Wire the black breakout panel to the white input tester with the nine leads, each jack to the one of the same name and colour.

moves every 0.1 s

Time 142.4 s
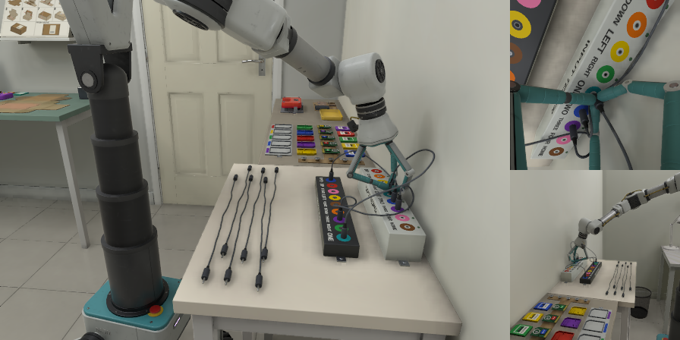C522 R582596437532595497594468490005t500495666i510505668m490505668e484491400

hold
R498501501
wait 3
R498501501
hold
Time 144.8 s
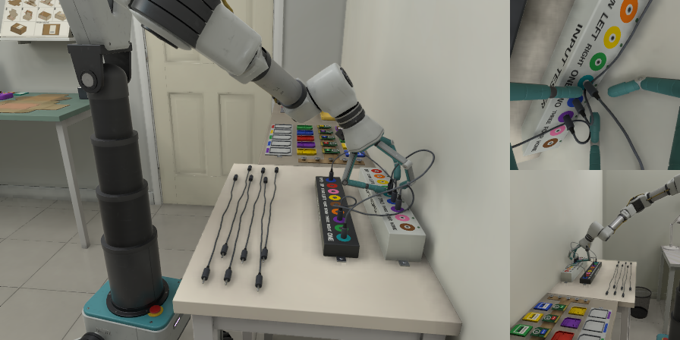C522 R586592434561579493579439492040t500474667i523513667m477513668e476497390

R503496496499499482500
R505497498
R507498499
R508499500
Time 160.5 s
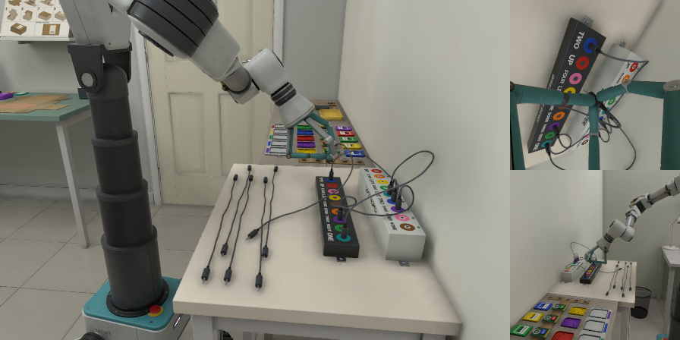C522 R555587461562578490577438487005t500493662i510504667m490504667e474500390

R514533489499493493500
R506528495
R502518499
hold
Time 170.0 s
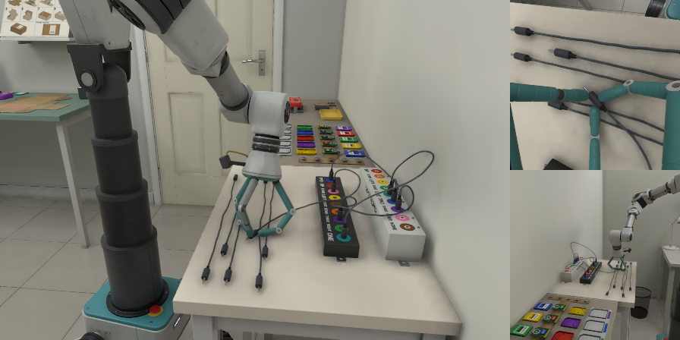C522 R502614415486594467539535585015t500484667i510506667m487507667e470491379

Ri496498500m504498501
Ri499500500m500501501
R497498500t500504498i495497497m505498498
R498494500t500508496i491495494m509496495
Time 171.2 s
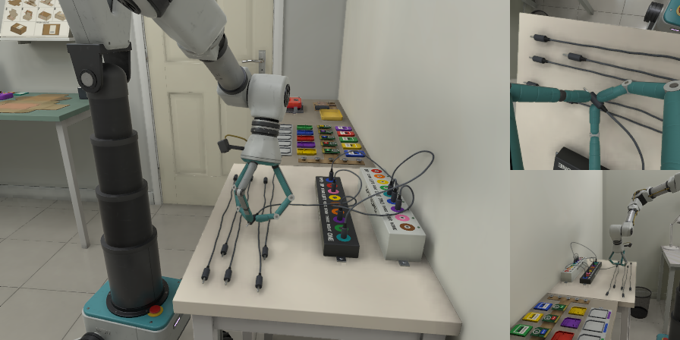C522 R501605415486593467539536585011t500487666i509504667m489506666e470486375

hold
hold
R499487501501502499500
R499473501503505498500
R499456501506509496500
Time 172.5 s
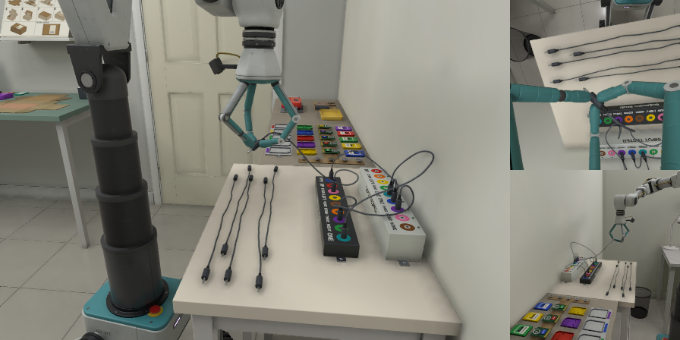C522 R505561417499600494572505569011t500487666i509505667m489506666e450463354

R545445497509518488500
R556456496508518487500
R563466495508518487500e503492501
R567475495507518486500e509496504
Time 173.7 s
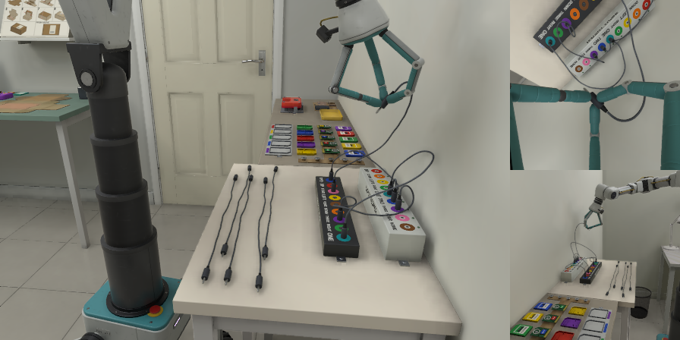C522 R567542411542591500589459519010t500487666i509505667m489506666e461464362

R544553497500517483500e516546520
R531564499499516485500
R522570500499513487500
R515572501499509490500
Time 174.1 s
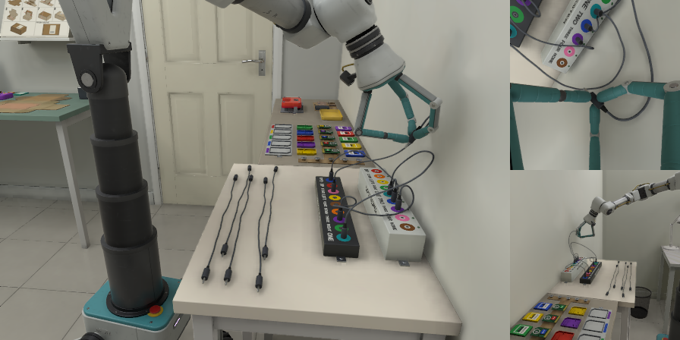C522 R581559409554584492584446504010t500487666i509505667m489506666e466478368

R512572501e504547522
R508566501e505539522
R506558501
R504547501m510494495
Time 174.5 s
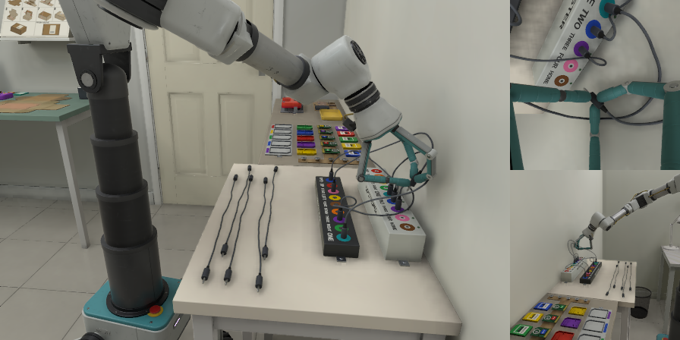C522 R584580409558581489581442500010t500487666i509505667m489506666e467491375

R502536501
R500522501
hold
R499503501
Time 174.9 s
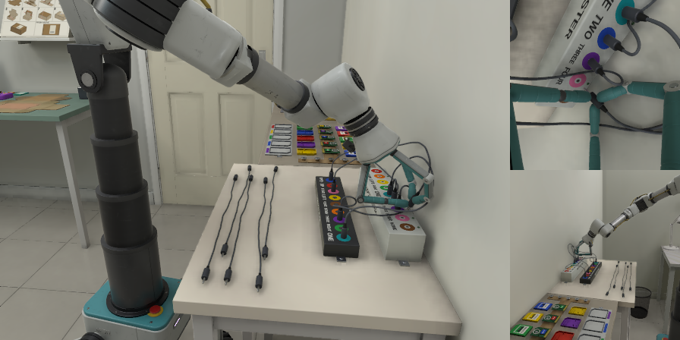C522 R585590409558580489581441501010t500487666i509504667m490505666e467496379

hold
hold
R499502502
R499505502500500501500
R498506502
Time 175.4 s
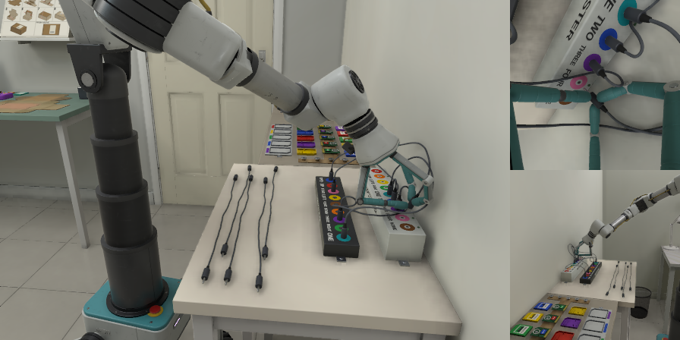C522 R585591409558580489581441501010t500487666i509504667m490505666e468497379

R497506502
R496506502
R496505501
R497504501
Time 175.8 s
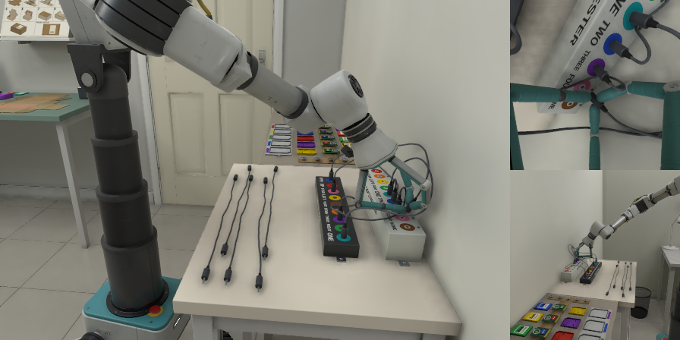C522 R584593410558581489581442501010t500487666i509505667m490505666e467498380

R497503501
R498502501
hold
hold
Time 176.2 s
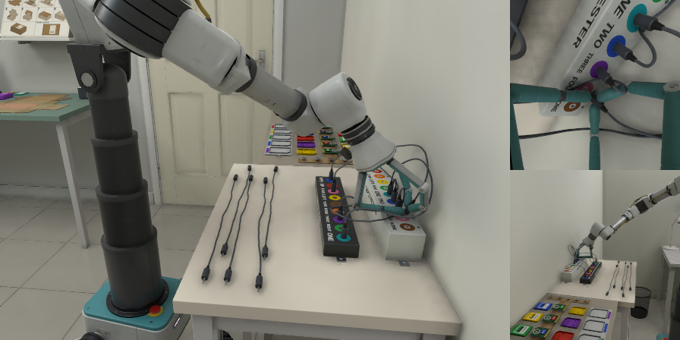C522 R584594410558581489581442500010t500487666i509505667m490505666e467499380

hold
R498501501
hold
R496501502
R494500502500501501500
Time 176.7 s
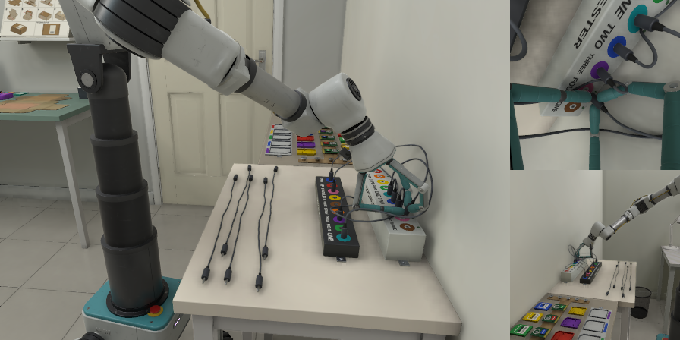C522 R584594410558581489581442500010t500488666i509505667m490506666e467499380

R492500502500502507500
R491499501501503513500e515483507
R493499500503503518500t500505498i487493493m511495495e523477513
R496499500505504521500m512495495
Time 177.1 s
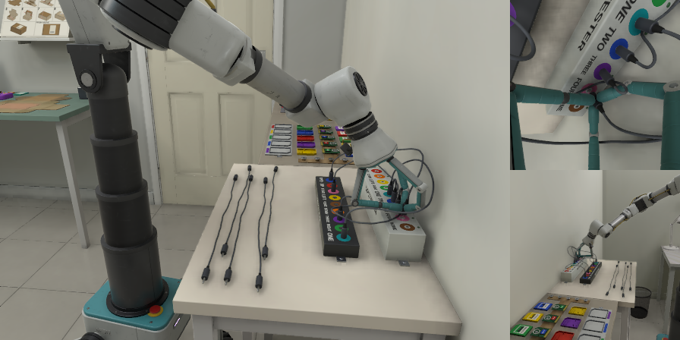C522 R581594410549586489587450498006t500493663i509504667m489504666e470495381

R497499501506504522500
R497498501507504522500t500503499i486493493
R497500502507502516500
R496502503507501510500t500504498
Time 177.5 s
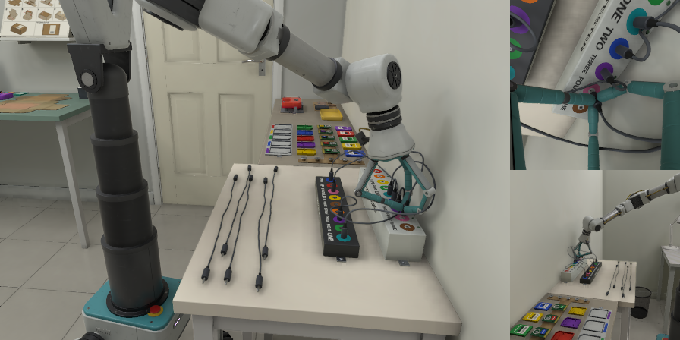C522 R580595410529595493595470491006t500494664i509504668m489503666e478490388

R496505502m513496494
R496508502
R496510502
R496511502
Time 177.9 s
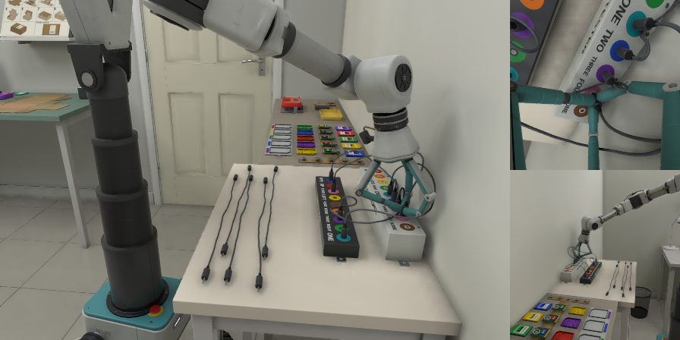C522 R580596410526597497596474490005t500494663i509504668m489504666e478491390

hold
R497508501500500500500
hold
hold
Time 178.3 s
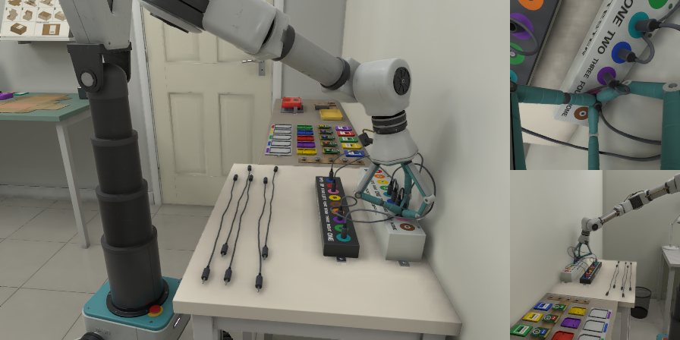C522 R579597410526596497596474490005t500494663i509504668m489504666e478491390

hold
R497504501t500501499i488494493m511496495
R497502501t500491502i500500497m501502499
R497501501t500480504i512508500m490509501
R497499501t500478504i517510501m485511502
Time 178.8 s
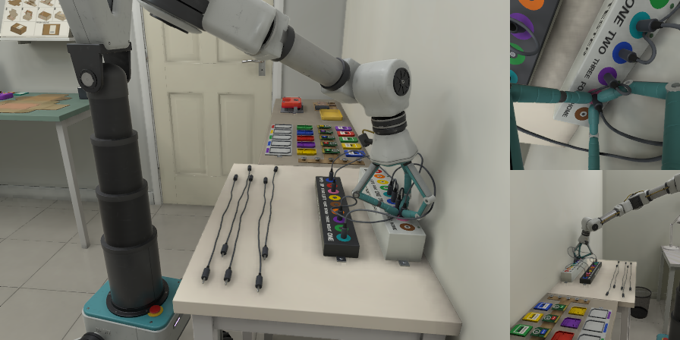C522 R579598410526597497596474490016t500484665i512506666m487506665e478492390

R498496501i517510502m485510503
Rt500493502i508505501m493504501
R499495502t500496501i504502500m499501500
R499493501t500497501
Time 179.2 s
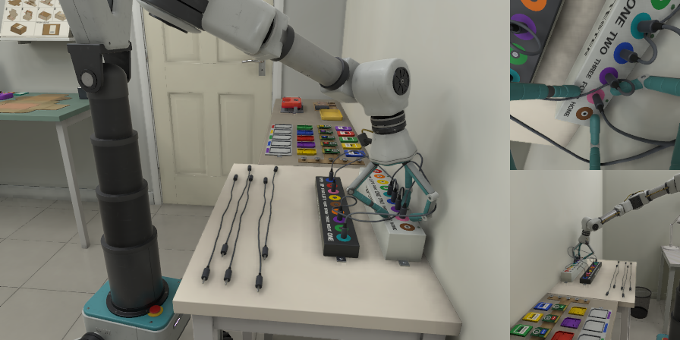C522 R579597410526597497596474490047t500471667i527515668m474515668e478491390

R499486501
R499478501t500500501i500501500
R498465502t500501500e500481487
R496454505e499474483
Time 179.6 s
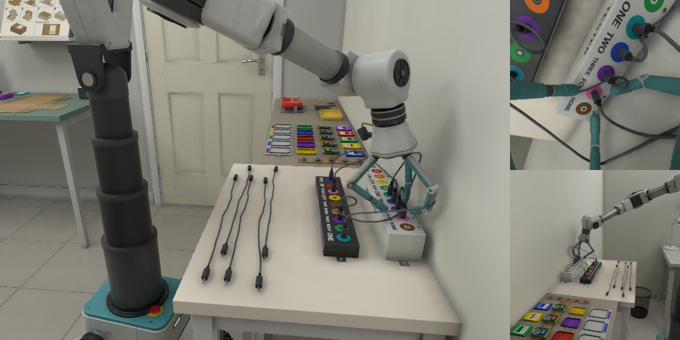C522 R578593411525597496596474491047t500469668i526514668m475515667e477489387

R491443512501503501500i501502499m499500500
R484436520503507502500
R475439530505514504500i504506500
R463461539505519508500i500500501
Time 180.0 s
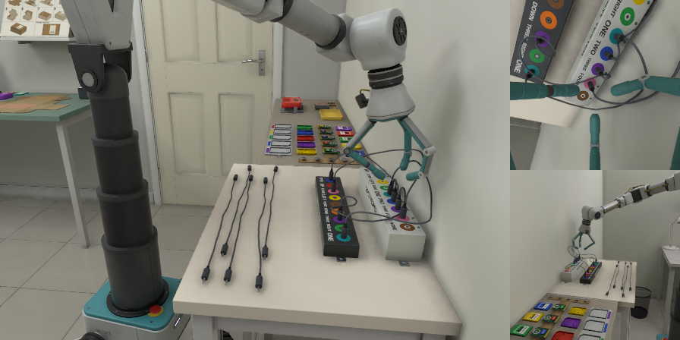C522 R574576415524597495596476485048t500470668i527516667m474515667e477479381

R461479546504522509500e506490504
R459491550503523510500i499499500
R457500552504524510500
R456506552504524510500
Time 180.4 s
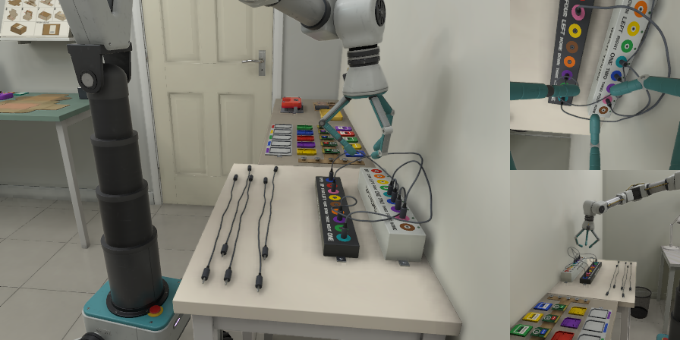C522 R562572429513599495591486462047t500470668i526515667m474515667e478477383

R456509551505524510500
R457510551506524509500e504513511
R458510550506524509500e502513509
R457511550507524508500e501515508
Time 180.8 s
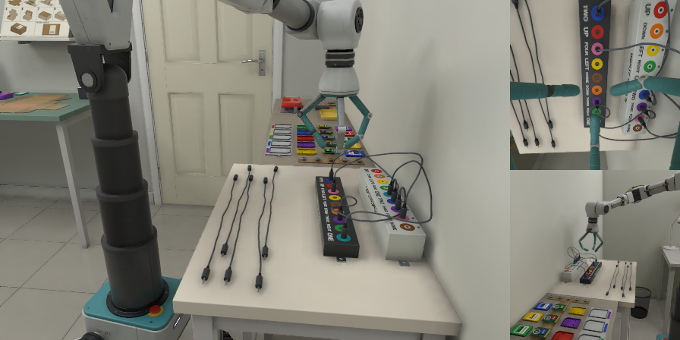C522 R548575445503600499579497439047t500470668i526515667m474515667e479481386

R458510550507524508500e499517507
R457510551508524507500e497519505
R457511551508524507500e495521504
R458511550509525506500e494522503
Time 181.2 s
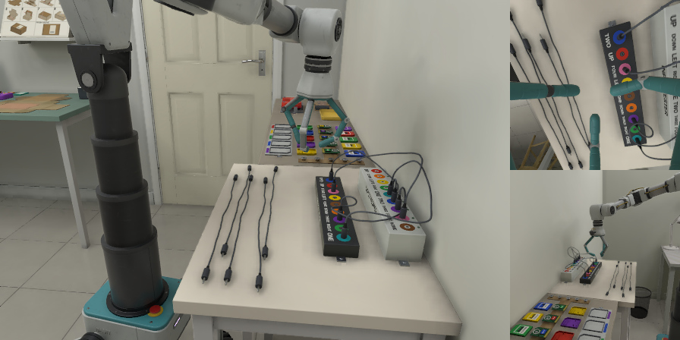C522 R534578461496600507561508421047t500470668i526515667m474515667e479486388

R458513550509525506500
R459515549509524505500
R460520548510524504500
R462526545510524504500
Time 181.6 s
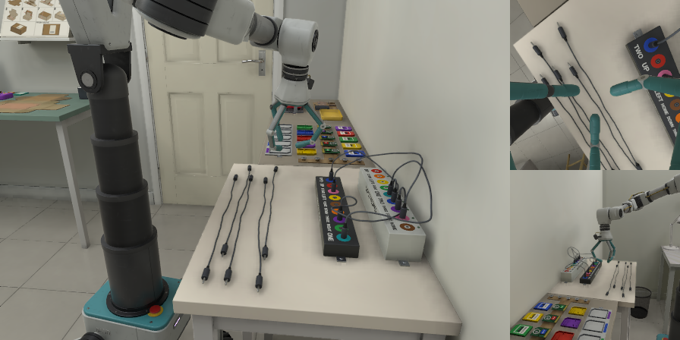C522 R522583477493598518538519409047t500470668i526515667m474515667e476495389

R466535540510524503500
R471542535510524503500
R478548526510523501500e472542501
R485550518509521501500e472538500
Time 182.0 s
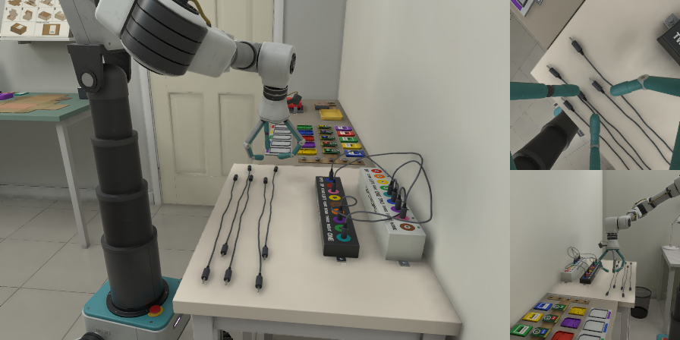C522 R513595489496596529513529405047t500470668i526515667m474515667e470508391

R491546510507515500500
R495538506505510500500
R498525503
hold
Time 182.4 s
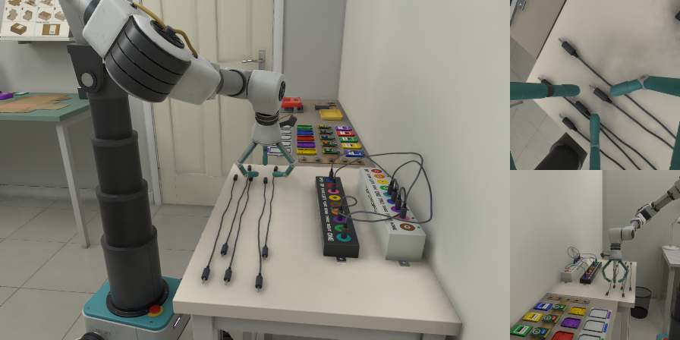C522 R511608491500594535500535406047t500470668i526515667m474515667e463516391

hold
hold
hold
hold
R500505500500502500500t500505499i496497500m504498500
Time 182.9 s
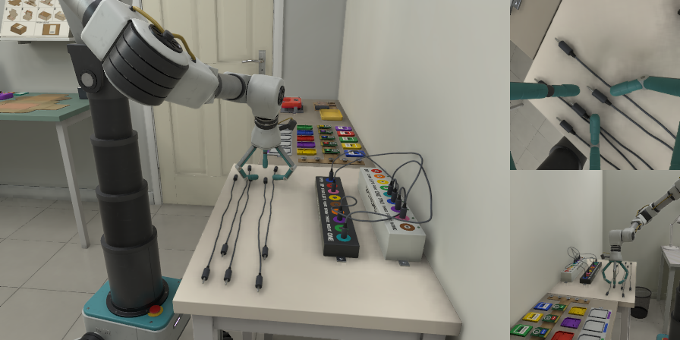C522 R511609492500593536499536407047t500470668i526515667m474515667e463517391

R500510500500503500500
R500514500t500505500i496497500m504498500
R500513501500502499500t500505500i496498500m504498500
R499509501t500505500i496498500m504498500
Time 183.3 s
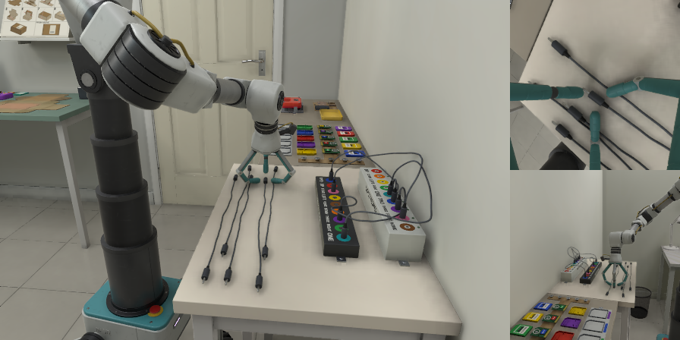C522 R511612491501593536497536407035t500477667i521512667m479512667e461519392

R499506501t500505500i496498500m504498500
R499503502499501500500t500505500i496498500m504497500
Rt500505500i496498501m504498500
R498502504t500505500m504498500
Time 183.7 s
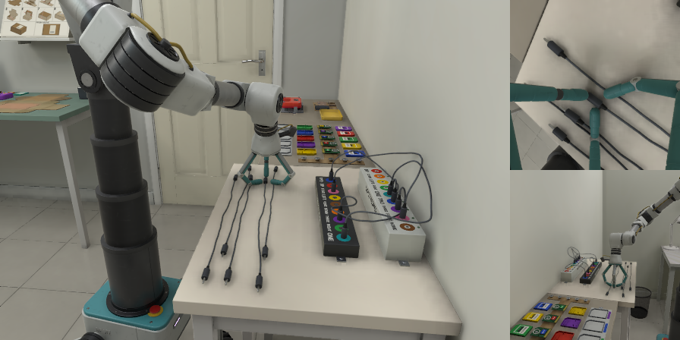C522 R512614491503593535496535407024t500484667i518510666m484509667e461520393

Rt500505500i501501501m504498500
R497502504t500499500m504498500
Rm504498500
Rt500501500i500500501m500499500
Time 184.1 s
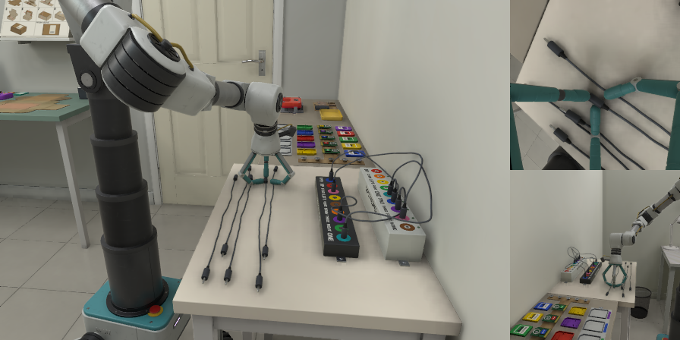C522 R512614492503594535496535407020t500485667i518510666m489507667e461520393

R498501502t500506498i496498500m503498498
R498498502
R498494502
R499489501t500503499i497498500m503498499e503493495
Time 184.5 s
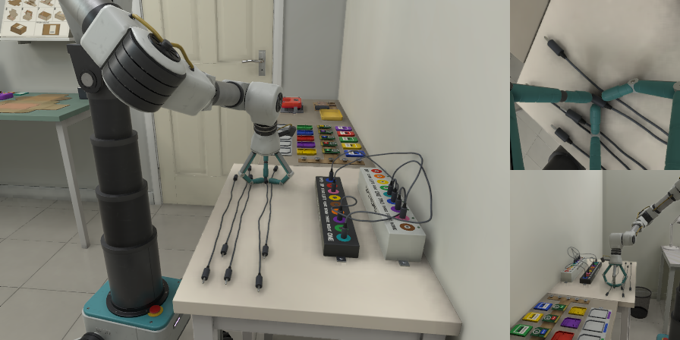C522 R511613492502594535496535407013t500489666i514509665m490506666e461520393

R500483501t500503499m503498499
R500477501t500503499i497498499m503498499
R499475501t500504499i496498499m503498499
R499480501t500499503i500500503m499500503
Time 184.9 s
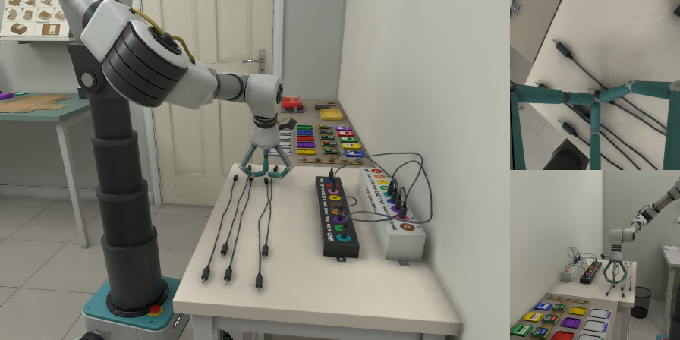C522 R511608492502594535496535407005t500493664i511506665m494504665e462517392

Rt500501503i498499503m502499503
Rt500502502i498498502m502498502
Rt500504500i496497500m504498500
Rt500504500i495497500m503498500
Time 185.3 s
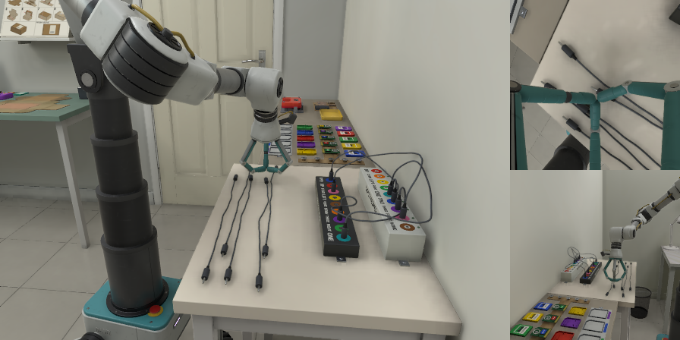C522 R511605492502594535496535407001t500495668i509505668m495503668e463516391

Rt500493500i502502500m494503500
R499497501t500487500i508505500m489506499
R499495501t500482499i513508499m485508499
R499493501t500483500i515509500m484509500
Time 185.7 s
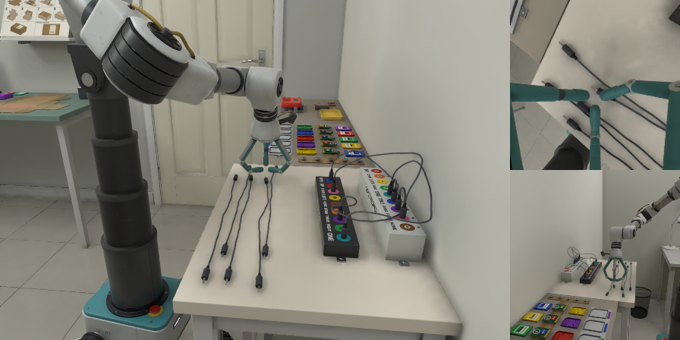C522 R511604492502594535496535407023t500482668i515509668m485509668e463516391

R499493501
R500493501
R500493501
R500494501t500499500
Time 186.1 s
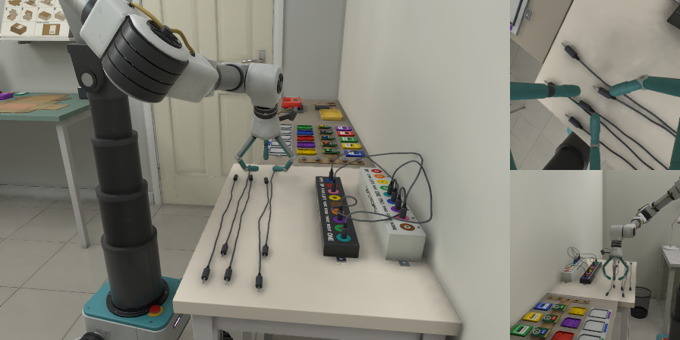C522 R511602492502594535496535407046t500471668i525515668m474515668e463516390

R499495501
hold
R499497501
hold
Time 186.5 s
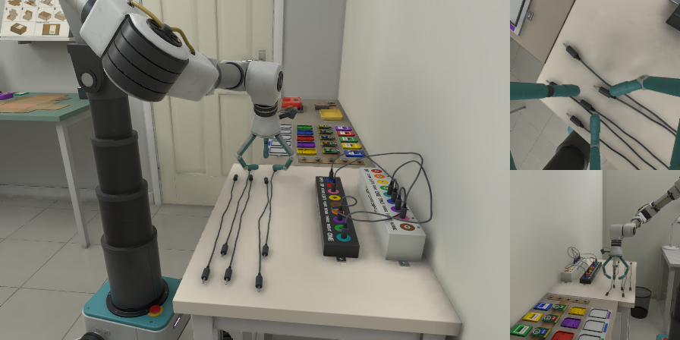C522 R511601492502594535496535407047t500470668i525515668m474515668e463515390

hold
hold
R501493505
R503488510500501500500
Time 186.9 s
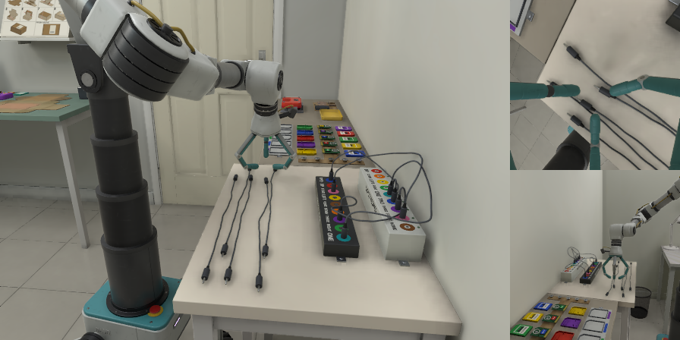C522 R512600492502594535496535407047t500470668i525515668m474515668e463515390

R507486523500504500500e503509517
R512488535500507500500e499524532
R516495548500510500500e493539550
R518503554500512500500e487547563
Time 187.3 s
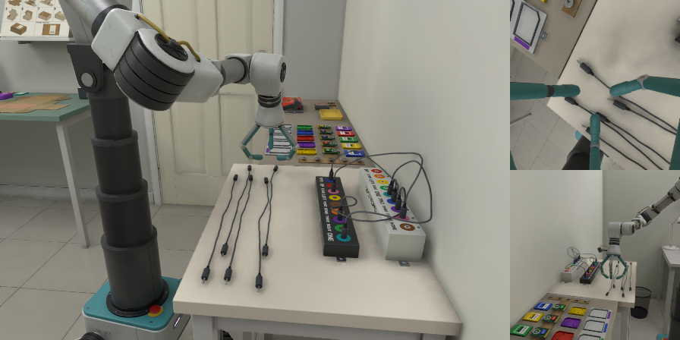C522 R516597503504593535489536407047t500470668i525515668m474515668e464520398

R517515550500513500500e479548566
R513525540500512500500e473545561
R508531526500509499500e471537548
R503531514500506499500e473529535
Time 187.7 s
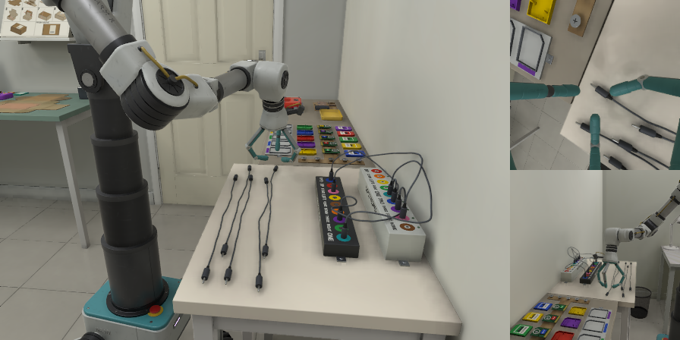C522 R520605515508593535478536409047t500470668i525515668m474515668e457534417

R501522506e480518520
hold
hold
hold
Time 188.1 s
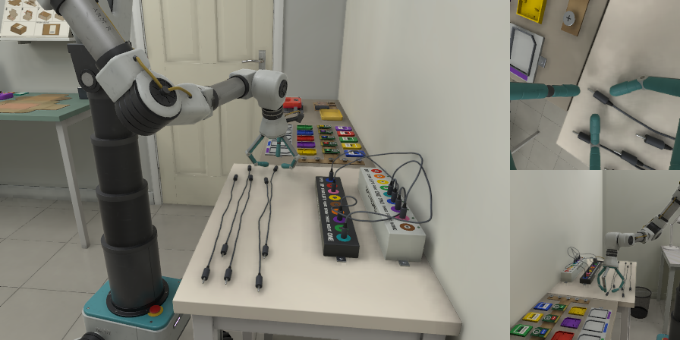C522 R520609515509593535477536410047t500470668i525515668m474515668e452539422

hold
R499500501
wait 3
R499500500
hold
hold
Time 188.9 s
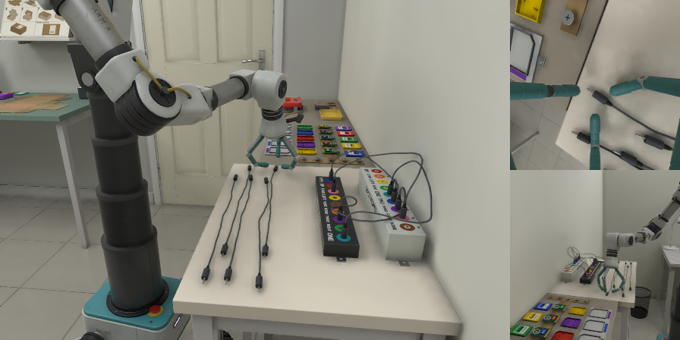C522 R520609515509593535477536410047t500470668i525515668m474515668e452539422

hold
R499504500499499500500t500502500i498498500m502499500e498502503
R499509499499498500500t500504500i496497500m504498500e495505505
R499512499t500505500i496497500e492506507
R499512499500498500500t500505500i495498500m505497500e491507508
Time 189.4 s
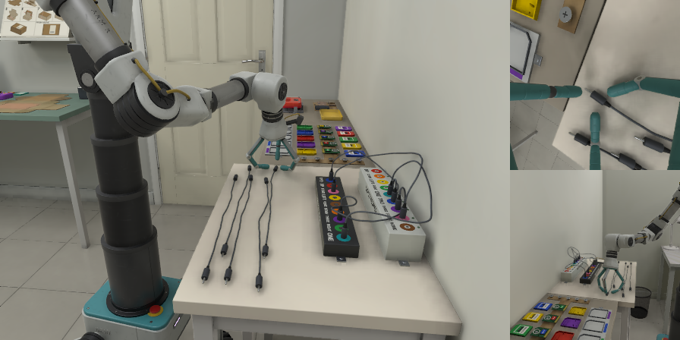C522 R520612515509593534478535409039t500474668i522512668m477513668e451540424

R499509500t500505500i495498500m505497500e491506509
R499506501t500505500i496498500m505497500e491506510
R499503502t500505500i496497500m505497500e492506511
R500502503t500505500i496497500m504498500e493506511
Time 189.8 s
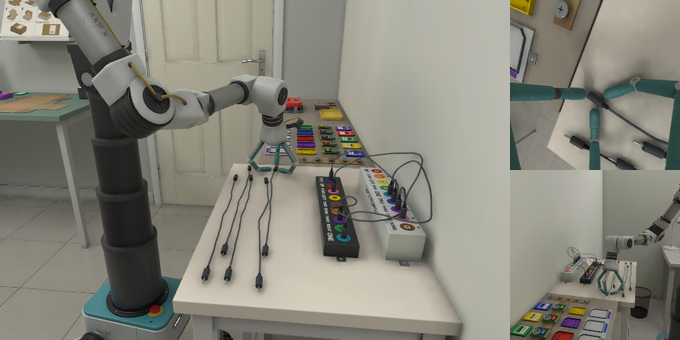C522 R520614514508593535479536409026t500481668i517510667m483509667e448542426

Rt500505500i496498500m504498500e495505509
R500502503t500505500i496498501m504498501
Rt500505500i496498501m504498501
Rt500499500i496498501m504498501
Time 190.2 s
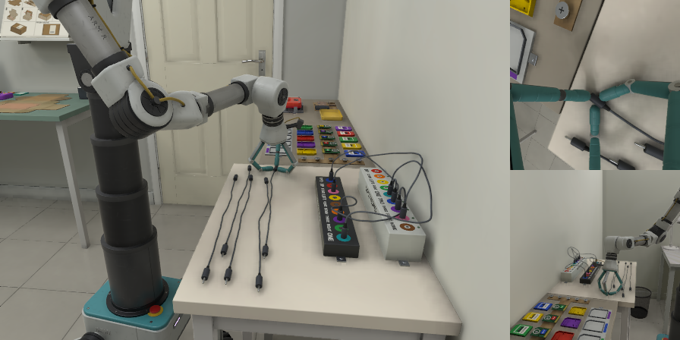C522 R520614515508593535479536409014t500487668i512506667m488506667e447543428

Ri496498500m504498500
R499501501t500501499i499500500m501500500
R499498501t500507497i496499498m504499498
R499494502t500510495i492496495m508497495
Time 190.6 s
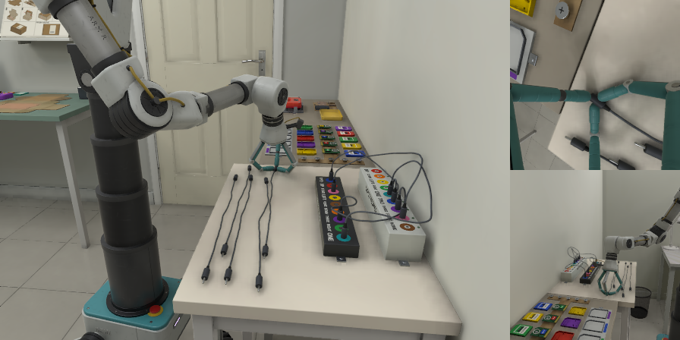C522 R520614515508593535479536409011t500488667i510506667m490506667e447543429

R499488501t500511494i489494493m511495493
R499482501t500508496m511494493
R500477501e500500502
R500475501e497502507
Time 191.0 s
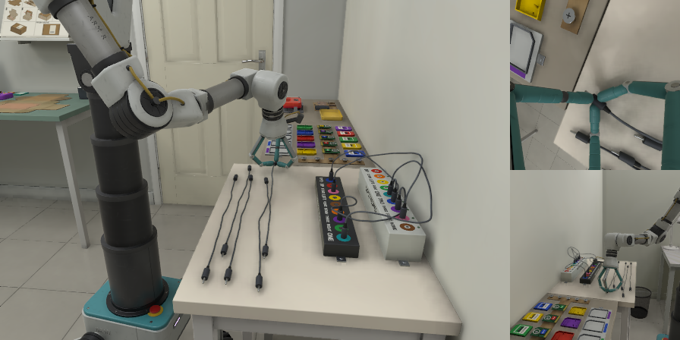C522 R520609515508593535479536409008t500491665i510505667m490505666e447543428

R500480502i489495494e496503508
Rt500506496m510495494
R499494501
hold
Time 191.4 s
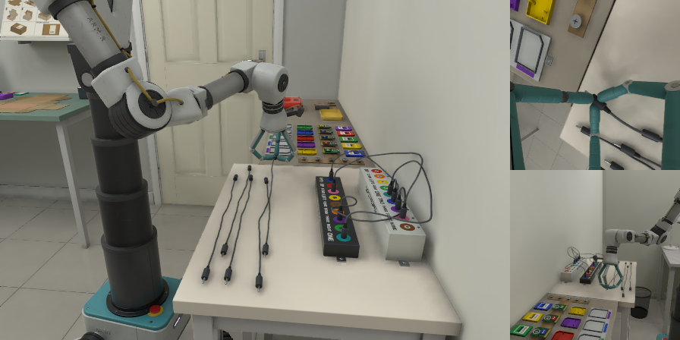C522 R520605515508593535479536409008t500491665i510505667m490505666e446544430

hold
hold
hold
R499489501497495501500
R499479501495490501500
